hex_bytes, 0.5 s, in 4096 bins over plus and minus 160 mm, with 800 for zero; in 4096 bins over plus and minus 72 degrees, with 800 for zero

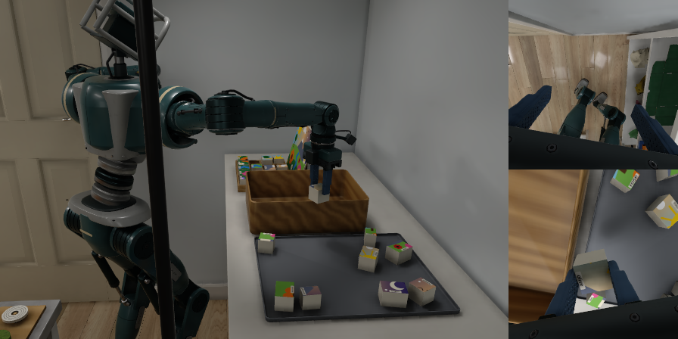R 189 458 1075, 1 100 -1, 51 -1 -86, 41. L -414 439 1728, 0 100 -1, 98 0 -19, 110. Base. Camera 630, 0 35 94, 100 -1 0

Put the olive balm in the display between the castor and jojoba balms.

9E62417E1802802678A5D800800800800800800000800800800
